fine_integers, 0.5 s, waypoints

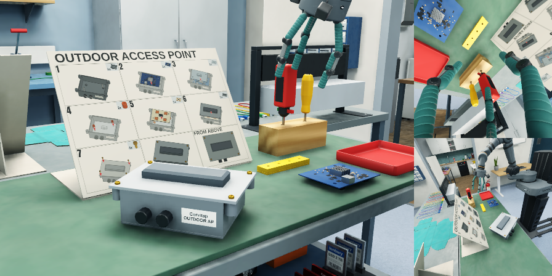R 589 -67 224, 34 3 -94, 12 99 8, 100. Camera -75 696 314, 77 -59 -24, -60 -80 1
58892,-6726,22422,1834,27886,811,9999

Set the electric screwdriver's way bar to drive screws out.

60676,-9575,21923,3620,23214,1954,10000
